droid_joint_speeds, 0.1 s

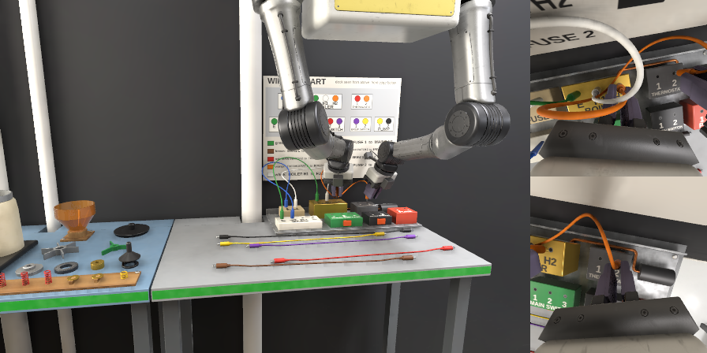R joints -21 0 -4 98 8 -50 -20, 320 -181 87, 45 16 -88, 34 -94 0, 11. L joints -12 -8 -35 86 -22 -53 18, 321 -54 102, 44 -17 -88, -36 -93 0, 11. Torso joints 664. Base. Camera -770 379 368, 97 -16 -19, -16 -99 0

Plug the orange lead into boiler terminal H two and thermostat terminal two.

[0.01, 0.00, 0.00, -0.09, 0.01, 0.08, -0.01, 1.00, 0.00, 0.02, 0.01, -0.08, 0.00, 0.09, 0.03, 1.00, 0.000, 0.000, 0.000, 0.00]
